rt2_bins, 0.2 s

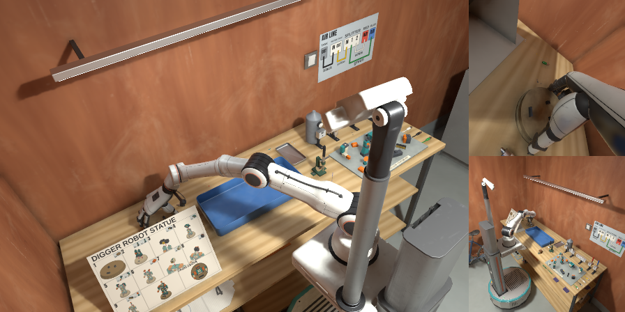R 750 468 24, 8 -1 -100, 29 96 1, 136, tips 21 -15 176, 30 148 177, 6 146 178, -17 139 173, -39 138 150. Base. Camera -339 650 1251, 66 -37 -65, -58 -81 -12

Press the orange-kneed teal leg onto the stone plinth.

0 128 128 128 128 129 130 20 128 128 128 128 128 128 128 128 128 128 128 128 128 128 128 128 128 128
